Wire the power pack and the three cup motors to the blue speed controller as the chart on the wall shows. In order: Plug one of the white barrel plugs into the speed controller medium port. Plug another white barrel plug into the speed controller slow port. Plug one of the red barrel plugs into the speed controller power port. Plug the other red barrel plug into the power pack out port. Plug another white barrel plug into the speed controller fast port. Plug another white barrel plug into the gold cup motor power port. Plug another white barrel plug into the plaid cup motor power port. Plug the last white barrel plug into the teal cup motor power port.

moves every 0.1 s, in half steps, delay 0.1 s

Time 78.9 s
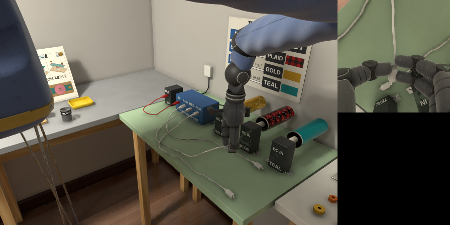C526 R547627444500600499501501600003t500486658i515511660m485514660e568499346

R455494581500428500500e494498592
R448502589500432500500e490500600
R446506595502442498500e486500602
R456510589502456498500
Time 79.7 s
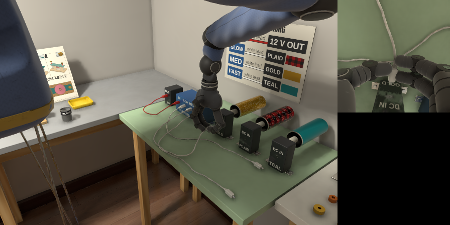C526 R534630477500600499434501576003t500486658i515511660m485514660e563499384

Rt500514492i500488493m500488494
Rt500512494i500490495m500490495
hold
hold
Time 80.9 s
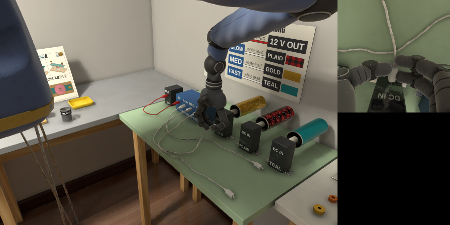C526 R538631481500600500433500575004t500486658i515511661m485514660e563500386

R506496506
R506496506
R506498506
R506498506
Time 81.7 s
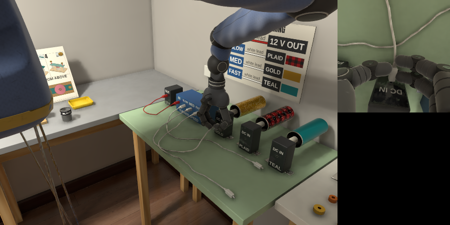C526 R541631482500600500433500574004t500486658i515511660m485514660e562500387

R510496510
hold
hold
R498496502
R494496498e502494496
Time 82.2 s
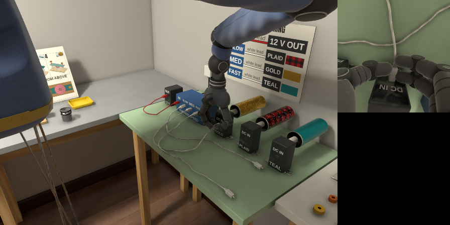C526 R542631483500600500433500575003t500486658i515511660m485514660e562500387

R492496498
Rt500516490i500486492m500486492
R494496498
R494496498t500517489i500485491m500485491
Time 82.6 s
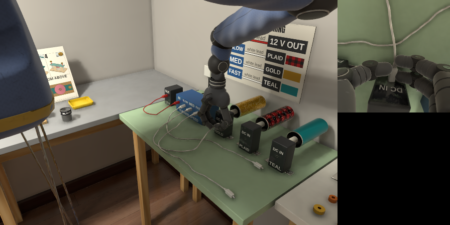C526 R541631483500600500433500575003t500486658i515511660m485514660e562499388

Ri500486492m500485492
Rt500511493i500492494m500490494
R496496500t500499498i500503498m500501498
Rt500491502i500511500m500508500
R496492498t500490502i500511501m500509500
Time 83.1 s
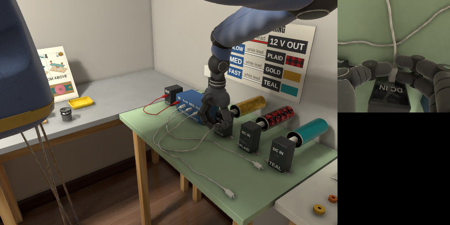C526 R541631483500600500433500575005t500486658i515511660m485514660e562499388

R492474494t500490502i500510501m500508500
R490456486500506500500t500496500i500504501m500503500
R493446458500524500500i500501500
R499448430500544500500t500501499
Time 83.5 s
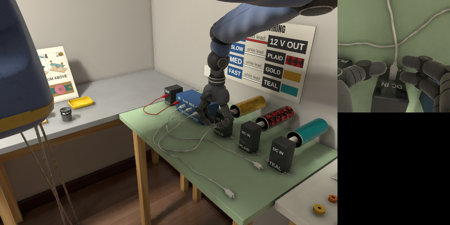C526 R540626481500600500435500576025t500475659i515522660m485523660e563497385

R514458410500560500500e520490408
R524472402498570502500e518494396
R538484407498574502500e512504402
R548494415498576502500e508506402
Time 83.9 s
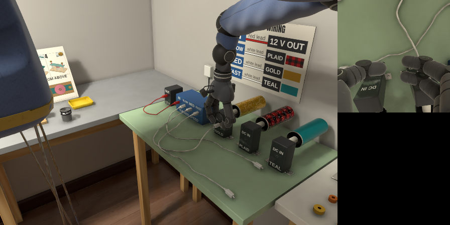C526 R542618466501600501465499594024t500476658i515522660m485522660e568494365

R559496423498576502500
R567500429498574500500
R575506435500572500500
R577520443500568500500e495514438
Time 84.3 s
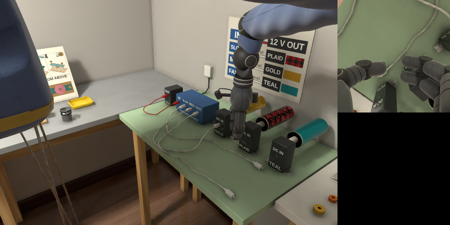C526 R554617447500600500522500597024t500476658i515522660m485522660e568495345

R557546463500548500500e495524472
R530566483500526498500e494536496
R510562496500510498500
R500544500
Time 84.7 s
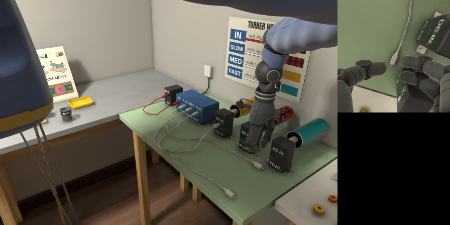C526 R569626437499600500563500578024t500476658i515522660m485522660e567500337

R496522500
hold
hold
hold
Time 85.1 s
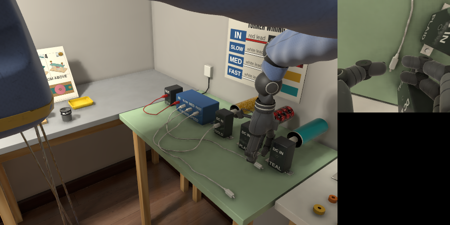C526 R569633436500600500563500577024t500476658i515522660m485522660e567504337

R498512504500502500500
R500526506498504500500
R500532504498504498500
R498532502500504498500
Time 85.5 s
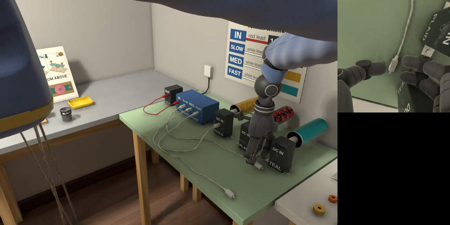C526 R569635437500600500564500577024t500476658i515522660m485522660e566505339

R496530500
R498524500
R498512500
R496504500
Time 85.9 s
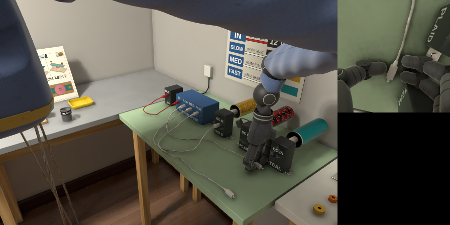C526 R570643437500600500566500575023t500476658i515522660m485522660e566510340

Rt500504501i500496501m500496501e500502504
hold
Ri500496501m500496501
Rt500503500i500495500m500495500
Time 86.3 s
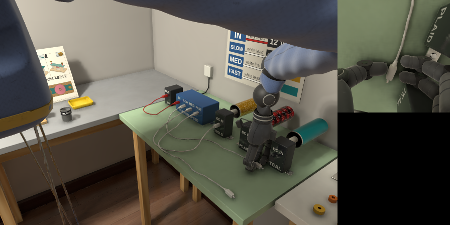C526 R570643437501600500566500575018t500479658i515520660m485520660e566509341

Rt500503500i500495500m500495500
Ri500495500m500495500
Rt500503501i500496501m500496501
Rt500503501i500496501m500496501
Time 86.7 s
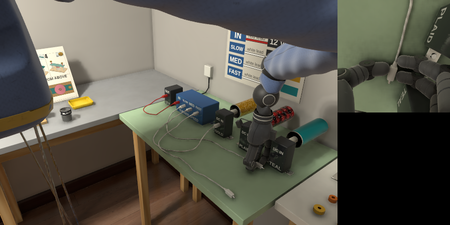C526 R570643437501600500566500575010t500482658i515515659m485514659e566509341

Rt500498501i500496501m500501501
Rt500503499i500497499m500497499
Rt500510495i500492496m500492496
Rt500516491i500487493m500487493
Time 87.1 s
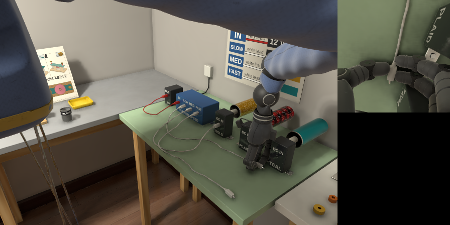C526 R570643438501600500566499575008t500482658i515513660m485513660e566509341

Rt500517490i500486492m500486492
hold
Rm500485493
hold
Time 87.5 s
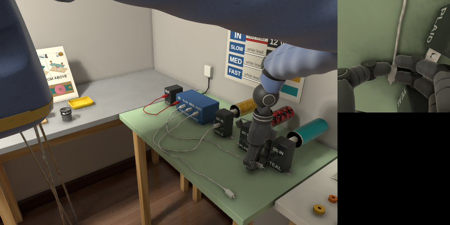C526 R570643437501600500566500575005t500484658i515511659m485513659e566509341

Ri500487493
hold
hold
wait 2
R486482492
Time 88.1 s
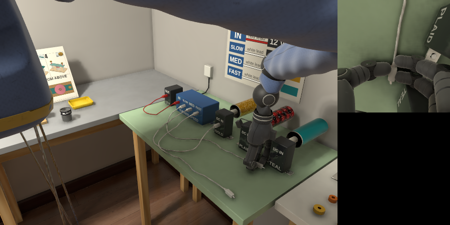C526 R570643437501600500566500575005t500484658i515510659m485513659e566509341

R474460486500496500500
R460442487500478500500
R448438493500454500500t500517490i500487493m500485492e506464488
R448456505500436500500e506470508
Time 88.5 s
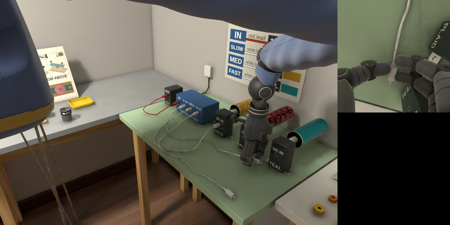C526 R564634435501600500556499583005t500484658i515510659m485512660e566506337

R456478519498424502500e506480526
R464490527498420502500e505484538
R471488531498418500500e505482536
R471488531500418500500e503484538
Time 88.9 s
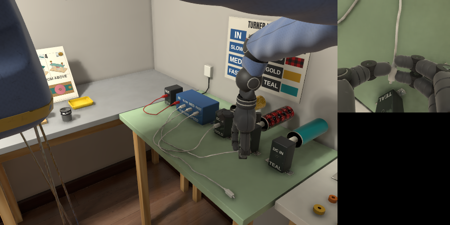C526 R556630438501600500510500600005t500484658i515510659m485512660e568500341

R473490530500420502500e501488540
R479496532498426500500e501490542
R491502536500436500500e501490542
R509506536500458500500e499498536
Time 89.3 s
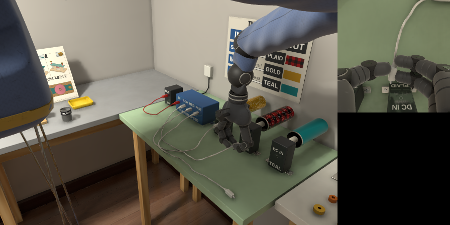C526 R551629446500600500446500584005t500484658i515510659m485512660e568496350

R523506528500482500500e498506528
R516504516
hold
hold
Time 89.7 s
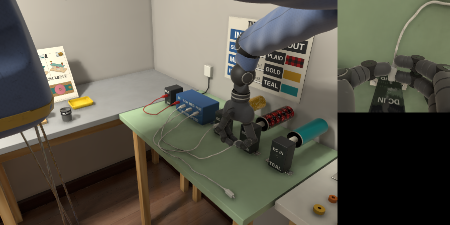C526 R554631451500600499435500576005t500484658i515510659m485512660e568496356

hold
hold
R502496504500498498500
R504496506500496498500
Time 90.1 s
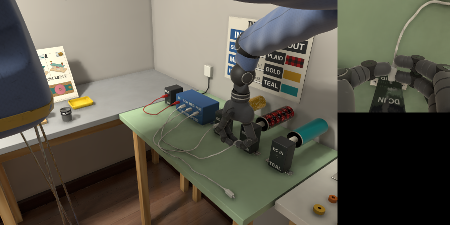C526 R554631451500600500435500576005t500484658i515510659m485512660e568496356

R506498506
R506498506
R506496506
R504496506
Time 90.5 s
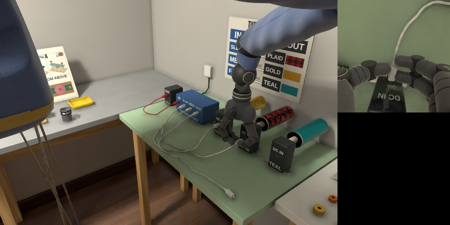C526 R556631453501600500434501575005t500484658i515510659m485513660e568496357

R504498506
R506498506
R506496506
R506496506
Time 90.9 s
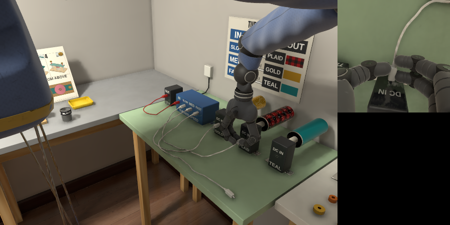C526 R558631454501600500434501575005t500484658i515510659m485512660e568496358

R506496506
R506496506
R508496508
R510496510
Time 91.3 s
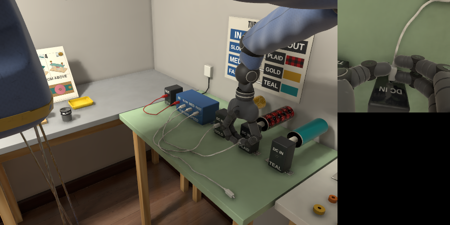C526 R559631454500600500434501575005t500484658i515510660m485513660e568496359

R512496510
R512496512
hold
hold
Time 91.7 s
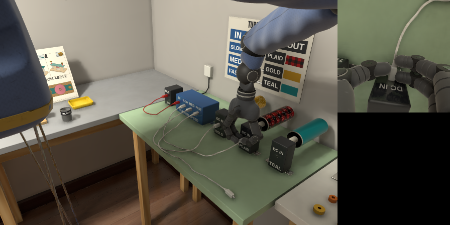C526 R560631455500600500434501575005t500484658i515510660m485512660e568496360

R500496502
R496496498
R494496498
hold
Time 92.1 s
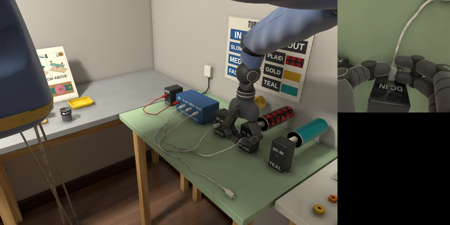C526 R560631455501600500434500575005t500484658i515510660m485512660e568496360

hold
Rt500518489
Rt500512492i500492495m500490494
Rt500501497i500503499m500501498
Rt500493500i500511501m500509500
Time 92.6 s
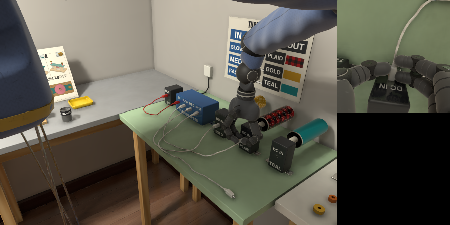C526 R560631455501600500434500575005t500484659i515510660m485512660e568496359

Rt500492501i500512501m500510500
Rt500492501i500511501m500510500
Rt500496500i500504500m500504500
Rt500499500
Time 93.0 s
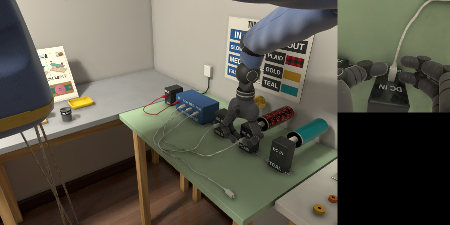C526 R560631455501600500434500575020t500478659i515520660m485520660e568496359

Rm500499500
hold
R496494498t500501500
R490474492500504500500
R482454482500512500500e504478476
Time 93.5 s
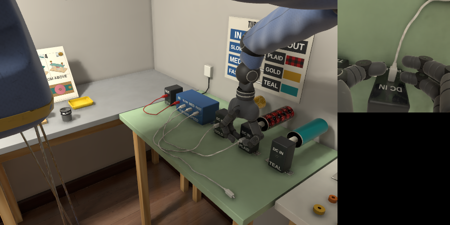C526 R560630455501600500434501575024t500476659i515523660m485522660e568496359

R473458456500536500500e505484450
R465476429500560500500e501504428
R462494415500574502500e497518416
R464504413500580502500e496518412
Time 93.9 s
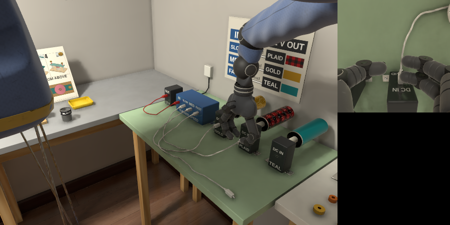C526 R555623445501600500456500590023t500477659i515523660m485522660e569493348

R464510411500582502500e492522414
R464506413500582500500e490516412
R464508413498582500500
R464510413498582502500
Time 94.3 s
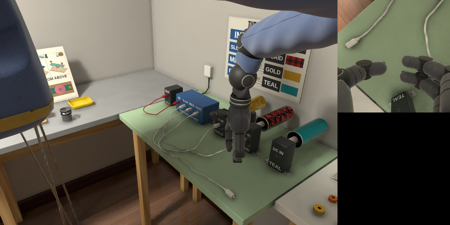C526 R547625426501600501516499599023t500477659i515523660m485522660e567497329

R465514417500576502500
R469520427500568500500e481514428
R479526450500548500500
R486528474500526500500
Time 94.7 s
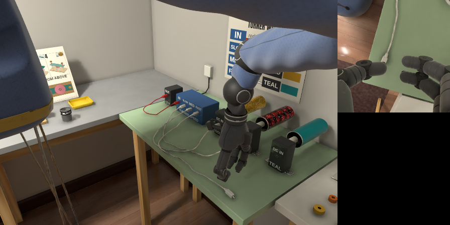C526 R540628408501600500568499573023t500477659i515523660m485522660e563501312

R492520490
hold
R498498500500500500500
hold
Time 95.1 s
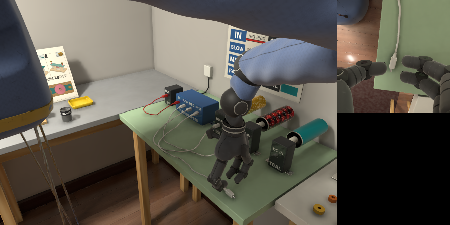C526 R538633405501600500576499565023t500477659i515523660m485522660e562503309

hold
hold
R498510504498504502500
R496526504498506502500
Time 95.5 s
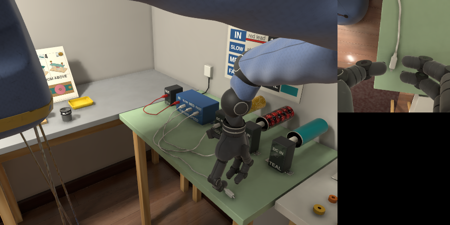C526 R538633404501600500576499565023t500477659i515523660m485522660e562503309

R496532504500506500500
R498532502500506500500
R498528500
R496524500e498512502
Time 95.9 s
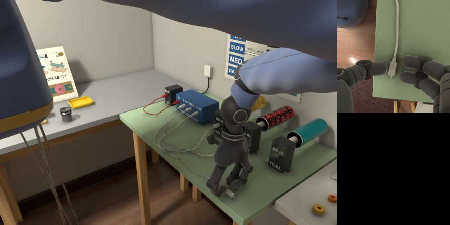C526 R538640405499600499579501561023t500477659i515523660m485522660e561507311

R496514500e500502500
hold
Rt500504501i500496501m500496501
hold
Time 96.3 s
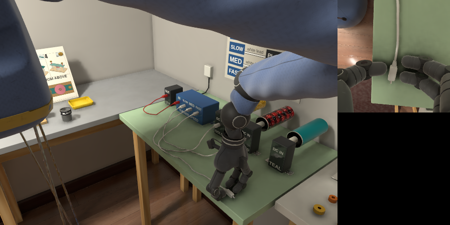C526 R538643405499600500579501561023t500477658i515522659m485522659e561508312

Ri500496501
Rt500503500i500496500m500496500
Rt500503500i500496500m500496500
Ri500496500m500496500
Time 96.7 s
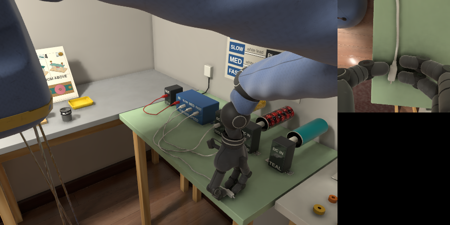C526 R538643405499600500579501561015t500481658i515518660m485518659e561508312

Rt500503501i500496501m500496501
Rt500503501i500496501m500496501
Rt500498501i500496501m500501501
Rt500499500i500500501m500500501
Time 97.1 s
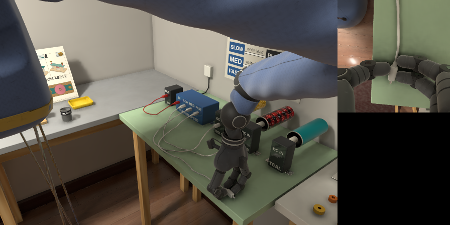C526 R538643405499600500579501561008t500483658i515514660m485514660e561508312

Rt500506497i500495498m500495498
Rt500513493i500490495m500490495
Rt500518490i500487493m500486493
R496502500i500487493
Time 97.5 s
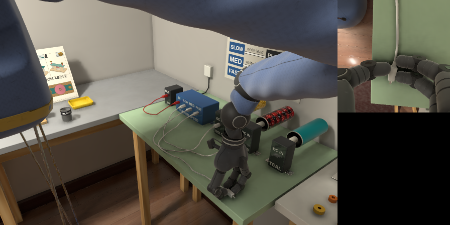C526 R538643405499600500579501561006t500484658i515512659m485513659e561508312

hold
Rm500486493
hold
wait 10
R496480500
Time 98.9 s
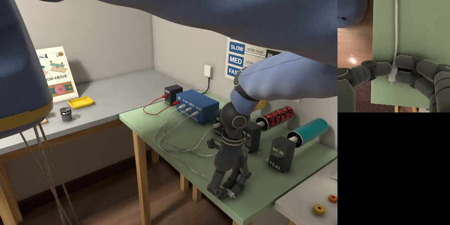C526 R538643405500600499579501561005t500485658i515511659m485514659e562508312

R500456502500494500500
R512442508500476500500
R526442514500456500500
R538460521500438500500e508470508
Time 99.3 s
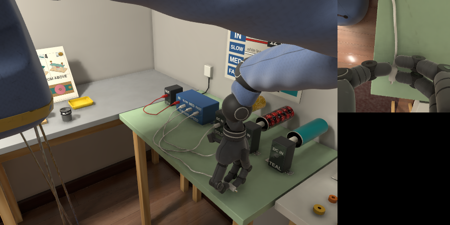C526 R540636406500600500574501567005t500485658i515511659m485514659e562504311

R544480523500428500500e508478514
R546490523500424500500e508482518
R546490523500424498500e508482520
R546488525500424498500e508482520
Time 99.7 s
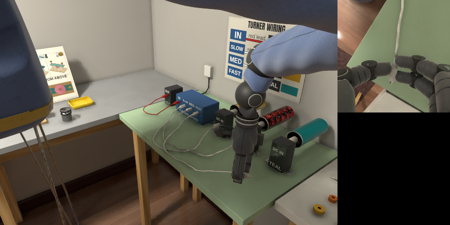C526 R548630410499600500538500593005t500485658i515511659m485514659e564499314

R544488525500424498500e508482522
R544492523500422500500e508482520
R548494525500424500500e508484524
R551498529500432500500
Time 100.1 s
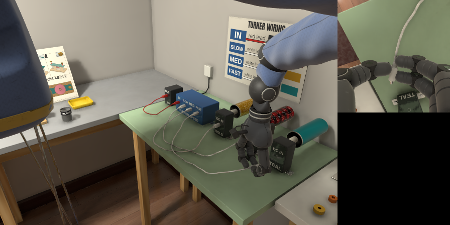C526 R560629416500600500473500596005t500485658i515511659m485514659e566494320

R553502533500444498500
R543504531502466498500
R534506525502486498500
R516502512500496498500
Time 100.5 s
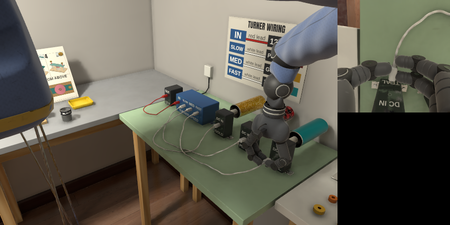C526 R571630422499600500436500577005t500485658i515511659m485514659e567493327

R502498504
hold
hold
hold
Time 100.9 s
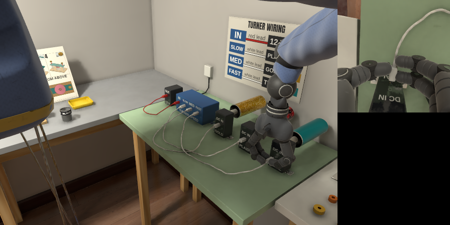C526 R574630424500600500435500576005t500485658i515511659m485514659e567493329

hold
R502498502
R504500506
R506500508
R506498506
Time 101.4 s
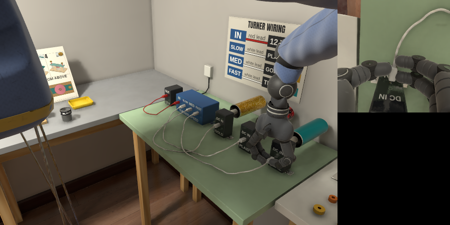C526 R575631424500600500435500576005t500485658i515511659m485514659e567493330

R506496506
R506496506
R506496506
R504496506
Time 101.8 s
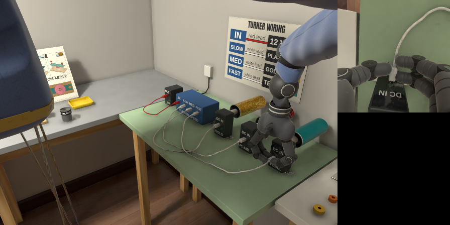C526 R576631426500600500435500576005t500485658i515511659m485514659e568494331

R504496506
R506496508
R508496508e502496512
R510496510
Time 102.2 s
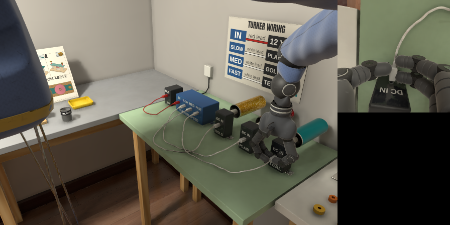C526 R578631426500600500435500576005t500485658i515511659m485514659e568494332

R512496512
R512496512
hold
hold
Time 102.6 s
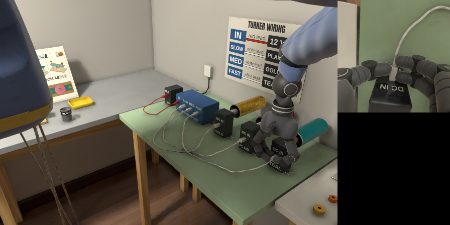C526 R579631427500600500435500576005t500485658i515511659m485514659e568493334

R500496502
R494496498
R492498498500498500500
hold
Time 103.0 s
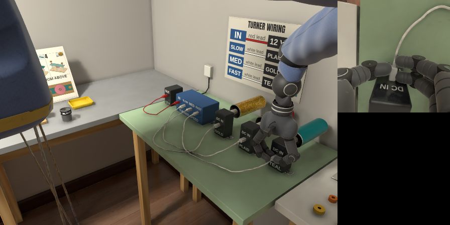C526 R579631427500600500435500576005t500485658i515511659m485514659e568493333

hold
Rt500516490m500485493
Rt500511493i500493496m500491495
Rt500500498i500503499m500501498
Rt500492500i500510501m500508500
